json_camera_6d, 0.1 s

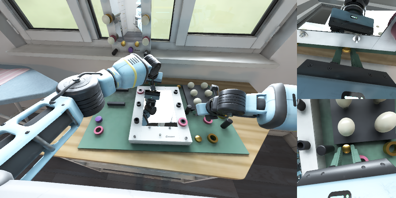R 260 70 521, -4 28 96, 100 -7 6, 26. L 31 -99 666, 8 29 95, -98 -16 13, 27. Base. Camera 460, 0 -67 -74
{"right": {"position": [0.260, 0.070, 0.521], "rotation": [-0.082, -0.957, 0.277, 0.996, -0.069, 0.058], "gripper": 0.026}, "left": {"position": [0.031, -0.099, 0.666], "rotation": [-0.188, 0.943, -0.274, -0.979, -0.157, 0.132], "gripper": 0.027}, "base": [0.000, 0.000, 0.000]}

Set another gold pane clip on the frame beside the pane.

{"right": {"position": [0.260, 0.062, 0.512], "rotation": [-0.083, -0.957, 0.279, 0.996, -0.070, 0.057], "gripper": 0.017}, "left": {"position": [0.027, -0.110, 0.630], "rotation": [-0.187, 0.944, -0.273, -0.979, -0.155, 0.136], "gripper": 0.017}, "base": [0.000, 0.000, 0.000]}
